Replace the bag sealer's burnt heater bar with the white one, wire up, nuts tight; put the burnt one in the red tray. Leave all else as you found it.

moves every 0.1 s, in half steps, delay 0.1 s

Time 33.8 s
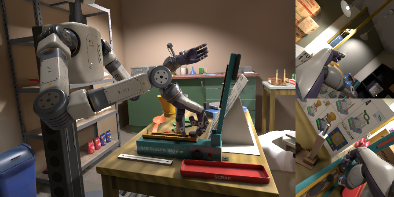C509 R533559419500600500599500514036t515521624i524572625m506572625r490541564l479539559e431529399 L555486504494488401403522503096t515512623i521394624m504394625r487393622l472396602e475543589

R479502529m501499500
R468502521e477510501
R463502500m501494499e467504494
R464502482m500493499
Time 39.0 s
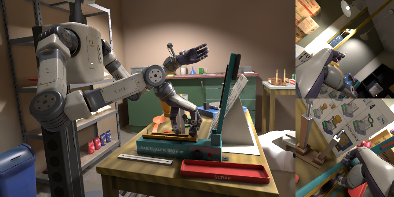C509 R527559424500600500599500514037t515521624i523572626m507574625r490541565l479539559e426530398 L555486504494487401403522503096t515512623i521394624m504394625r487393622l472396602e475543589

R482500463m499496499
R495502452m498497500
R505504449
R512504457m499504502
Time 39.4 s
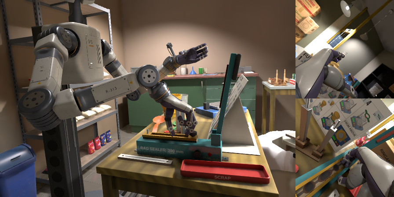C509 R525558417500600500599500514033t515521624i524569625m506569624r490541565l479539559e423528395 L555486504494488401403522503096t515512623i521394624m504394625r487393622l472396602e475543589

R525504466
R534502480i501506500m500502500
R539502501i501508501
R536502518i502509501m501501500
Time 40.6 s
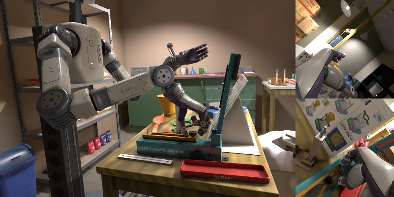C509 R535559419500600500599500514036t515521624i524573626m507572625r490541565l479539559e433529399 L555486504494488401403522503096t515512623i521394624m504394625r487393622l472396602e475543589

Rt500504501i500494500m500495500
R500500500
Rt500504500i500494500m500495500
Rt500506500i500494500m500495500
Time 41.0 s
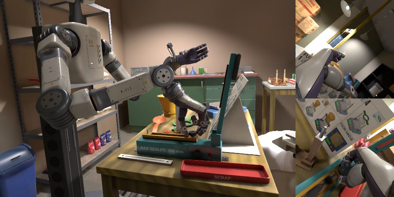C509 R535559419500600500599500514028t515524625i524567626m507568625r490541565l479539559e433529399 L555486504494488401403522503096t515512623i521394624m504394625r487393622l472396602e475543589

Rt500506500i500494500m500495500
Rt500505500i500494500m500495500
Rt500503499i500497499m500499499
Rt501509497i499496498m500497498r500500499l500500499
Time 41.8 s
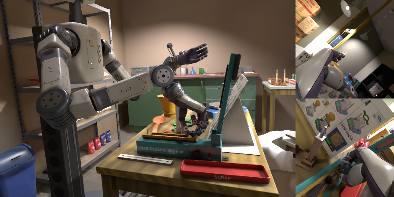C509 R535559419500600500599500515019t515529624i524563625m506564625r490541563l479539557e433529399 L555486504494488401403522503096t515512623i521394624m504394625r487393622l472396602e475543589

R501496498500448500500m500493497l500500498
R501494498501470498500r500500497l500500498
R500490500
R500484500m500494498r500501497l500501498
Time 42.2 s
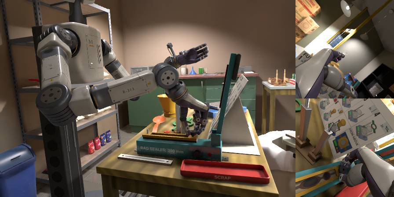C509 R535558419500600500591500540019t515529624i523562626m506563625r490541559l479540554e435526397 L555486504494488401403522503096t515512623i521394624m504394625r487393622l472396602e475543589

R500478500
R500474500
R486478505r500501499l500501499
R465488514499506502500
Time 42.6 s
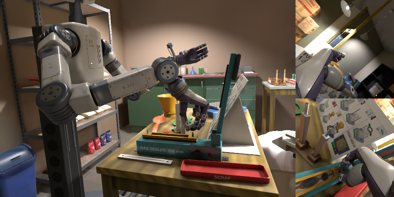C509 R535553419501600500592499540019t515529624i523562626m506563625r490542557l478541552e435525396 L555486504494488401403522503096t515512623i521394624m504394625r487393622l472396602e475543589

R439496527499512502500
R416496538502518501500e425508488
R401494545502520501500
R397496547500520500500
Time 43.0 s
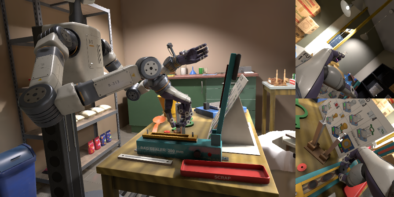C509 R521552425500600500595500531019t515529624i523562626m506563625r490542557l478541552e425525394 L555486504494488401403522503096t515512623i521394624m504394625r487393622l472396602e475543589

R402496550500520500500
R406498556500520500500
R424502564502520501500
R451508578502520501500
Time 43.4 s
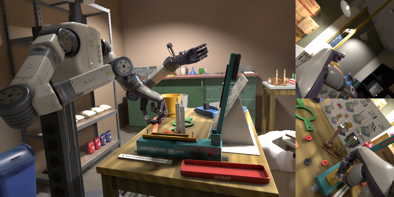C509 R499551438501600500599499515019t515529624i523562626m506563625r490542557l478541552e406526393 L555486504494488401403522503096t515512623i521394624m504394625r487393622l472396602e475543589

R484518587500520503500
R516530590499520502500
R535540592500520500500
R543546588500518500500
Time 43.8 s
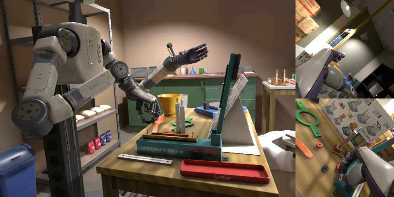C509 R499556454500600500600500502019t515529624i523562626m506563625r490542557l478541552e412536403 L555486504494488401403522503096t515512623i521394624m504394625r487393622l472396602e475543589

R536556573500518500500
R527568551500518500500
R515572531500516500500
R506564512500512500500
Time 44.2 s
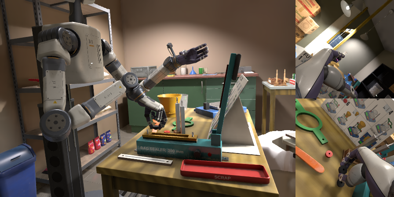C509 R505568467500600500599500489019t515529624i523562626m506563625r490542557l478541552e420547420 L555486504494488401403522503096t515512623i521394624m504394625r487393622l472396602e475543589

R500548503
R498530499500502500500
R498514499
hold
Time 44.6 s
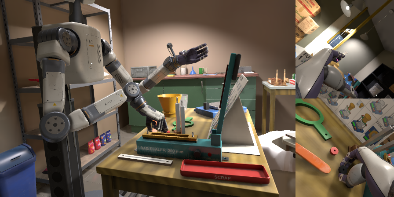C509 R506577468500600500599500485019t515529624i523562626m506563625r490542557l478541552e417550423 L555486504494488401403522503096t515512623i521394624m504394625r487393622l472396602e475543589

hold
Rt500510497i499494498m500495498r500501499
R501500498500498500500t500503499i500498499m500498499r500500499
Rt500499500i500501500m500501500r500499500
Rt500497500i500504500m500504500
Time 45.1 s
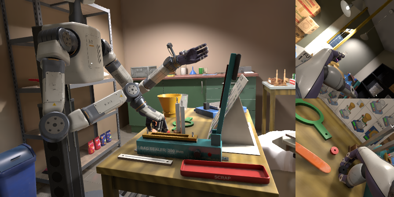C509 R506577468500600500599500485020t514528624i523562625m506563625r490543556l478541551e416550423 L555486504494488401403522503096t515512623i521394624m504394625r487393622l472396602e475543589

R500494500t500496500i500505500m500505500
R500486500500502500500t501493500i500510500m500508500r500499502l500499501
R500470500t501496500i500507500r500499506l501498506
R496456502500500500500i500503500m500503500r500500505
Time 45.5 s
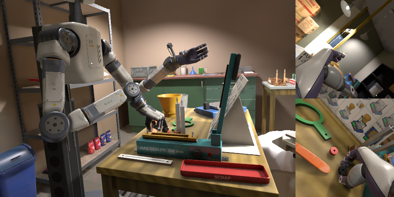C509 R506575468500600500599500485034t515522624i524571626m506571625r490541558l478541552e417550423 L555486504494488401403522503096t515512623i521394624m504394625r487393622l472396602e475543589

R480442503500488500500r500500503l500499503
R462438505500474500500r500500502l500500502
R451444507500464500500
R453454508500464500500r500500502
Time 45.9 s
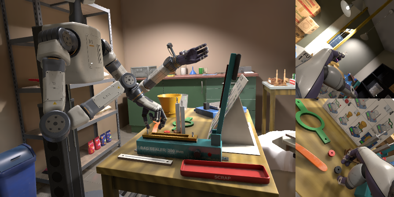C509 R502565469500600500600500493036t515521624i524572625m506572625r490541562l478539557e418548420 L555486504494488401403522503096t515512623i521394624m504394625r487393622l472396602e475543589

R469474505500478500500r500500502l500500502
hold
Rr500500502
hold
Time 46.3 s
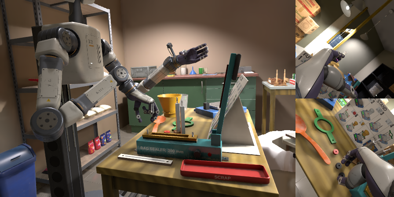C509 R495559469501600500599499510036t515521624i524572625m506572625r490541565l478539559e416545414 L555486504494488401403522503096t515512623i521394624m504394625r487393622l472396602e475543589

hold
Rt500497501i500505501m500496498
Rt499487502i497516502m499483487
R500500500500498500500t500475501i494526500m499476471
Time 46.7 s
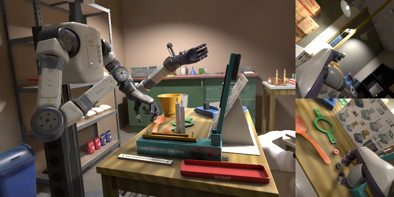C509 R495559469500600500600500510041t515516625i523579627m506565621r490541566l478539560e416545414 L555486504494488401403522503096t515512623i521394624m504394625r487393622l472396602e475543589

Rt500472498i493526497m500478457
Rt501480496i495517496
hold
Rt500497499m500499494
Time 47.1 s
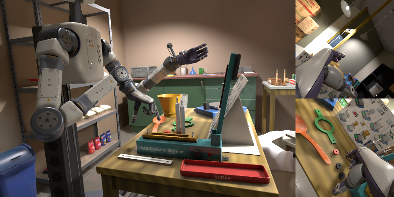C509 R495559469500600500599500511069t515489623i516604624m506544580r490541566l478539560e416544414 L555486504494488401403522503096t515512623i521394624m504394625r487393622l472396602e475543589

Rm500500496
hold
R500498497t500510502i499490502
R499490484500492500500t500516500i499481497
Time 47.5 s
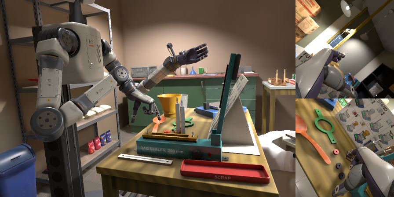C509 R495559469500600500599500511068t515490624i515603624m506543575r490541566l478539560e416544414 L555486504494488401403522503096t515512623i521394624m504394625r487393622l472396602e475543589

R497482470500482500500t500515499
R494474454500474500500t500511494i500486486
R490468441500468500500t500511487i501489486
R493468434500464500500t501510485i501497493
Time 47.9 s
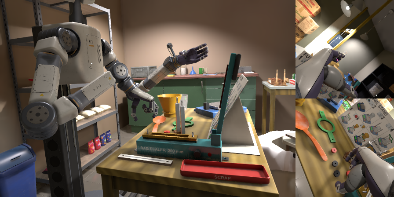C509 R494555462500600500597500524040t515508620i515581615m506543575r490541566l478539560e415539406 L555486504494488401403522503096t515512623i521394624m504394625r487393622l472396602e475543589

R497472432502462501500t500504491i501498496
R505482432502462501500t499500498i500501499
R511490429500462500500t499502500i500497498m500500498r500500499l501500499
R515496427500462500500t501503498i500499499m500500499r499500500l501500500
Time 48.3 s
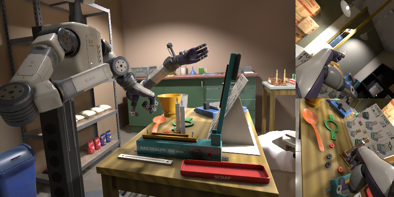C509 R494550448500600500587500550032t515514609i516578609m506543575r490541566l478539560e409522390 L555486504494488401403522503096t515512623i521394624m504394625r487393622l472396602e475543589

R521500426500462500500t500503499i500498500l500500499
R528506434502462501500t501501498i500500499m500500501l500500501
R535510444502464501500
R547516455500464500500
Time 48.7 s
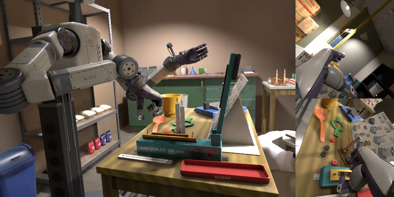C509 R500550434500600500570500571028t516517607i516576608m506543574r490540566l479539560e409512384 L555486504494488401403522503096t515512623i521394624m504394625r487393622l472396602e475543589

R556522466500462500500
R559530476500462500500
R556536484498464499500l500500499
R543536492498470499500
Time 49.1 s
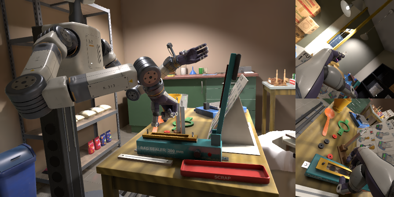C509 R511555427500600501549500587028t516517607i516577607m506543574r490541566l479539560e422517387 L555486504494488401403522503096t515512623i521394624m504394625r487393622l472396602e475543589

R529530494500476500500
R515518496500486500500
hold
R500502500498500499500
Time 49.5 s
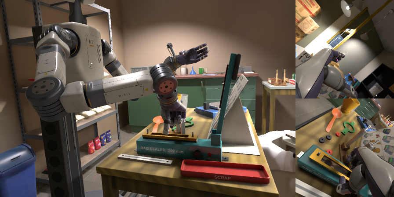C509 R517560426500600501536499593028t516517607i516577607m506543574r490540566l478539559e432520392 L555486504494488401403522503096t515512623i521394624m504394625r487393622l472396602e475543589

hold
hold
R500512500
R500522503
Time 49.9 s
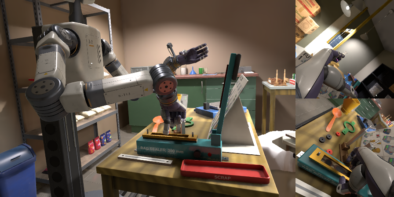C509 R517561426500600500536500593028t516517607i516577607m506543574r490540566l478539559e432520392 L555486504494488401403522503096t515512623i521394624m504394625r487393622l472396602e475543589

R500524503
R500518503
R500516500
R500514500
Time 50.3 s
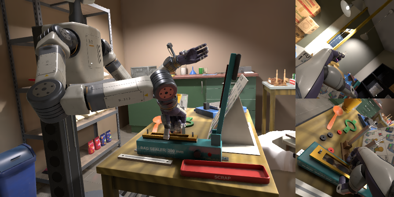C509 R517566426500600500536500593028t516517607i516577607m506543574r490540566l478539559e431522393 L555486504494488401403522503096t515512623i521394624m504394625r487393622l472396602e475543589

R500508500
hold
hold
Rt500505500i500495501
hold
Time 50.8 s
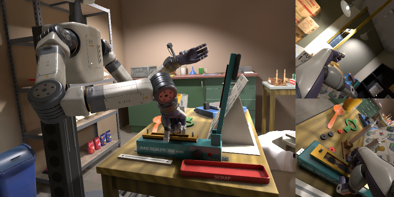C509 R517567426500600500536500593027t516518607i516576607m506543574r490540566l478539559e431523393 L555486504494488401403522503096t515512623i521394624m504394625r487393622l472396602e475543589

Ri501495500
Rt501502500i501495500
Ri500499500
Rt500499499i500498499
Rt500504498i501494497m500500497r500500497l501500498
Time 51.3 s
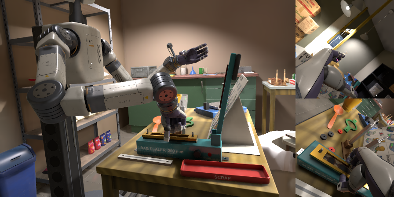C509 R517567426500600500536500593021t517521607i517571608m506543574r490540566l478539559e431523393 L555486504494488401403522503096t515512623i521394624m504394625r487393622l472396602e475543589

Rt500509497i502490496
Rm500500497r500500497l501500497
R500496500t501511497i502489496m500500497r500500497
R500490500m501500497l501500498
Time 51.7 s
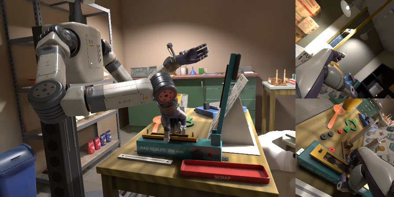C509 R517567426500600500536500593019t517523606i517569607m506544570r490540562l479539556e431523393 L555486504494488401403522503096t515512623i521394624m504394625r487393622l472396602e475543589

R500484500m501500497r500500497l501501498
R500480500m500500497l500500498
R500476500m500500497r500501497l500500498
R500474500
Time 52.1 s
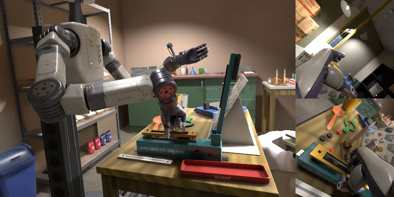C509 R517563426500600500536500593018t517523606i518569607m506544566r490540559l479540554e431521392 L555486504494488401403522503096t515512623i521394624m504394625r487393622l472396602e475543589

R500472500m500500497r500501498l500501498
R497472500500502500500
R486478505500508500500
R473488510500518500500m500501499r500501499l500501499
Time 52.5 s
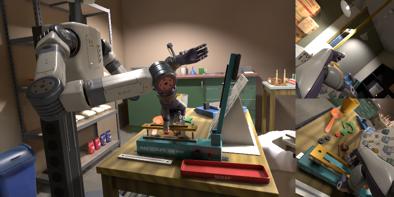C509 R516558426500600500537500593018t517523606i518569607m506544564r490541557l478541552e432520392 L555486504494488401403522503096t515512623i521394624m504394625r487393622l472396602e475543589

R461494514500528500500
R452492515500534500500
R446490518500538500500r500501499
R444490519500538500500
